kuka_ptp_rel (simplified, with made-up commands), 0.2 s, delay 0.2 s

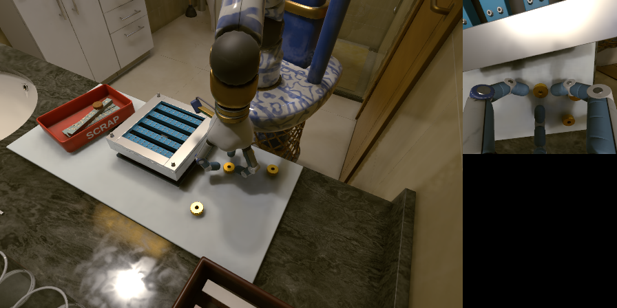R joints -18 21 11 105 -5 54 -118, 452 201 31, 1 0 -100, -87 50 -1, 38, tips 0 -27 133, 23 14 133, -23 13 132. Torso joints 400. Camera 722 414 481, -51 -39 -77, -65 76 4

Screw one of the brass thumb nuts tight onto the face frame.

PTP_REL {A1 -0.05, A2 0.53, A3 -0.03, A4 0.31, A5 -0.18, A6 -0.83, A7 0.17}
GRIP(38.0)
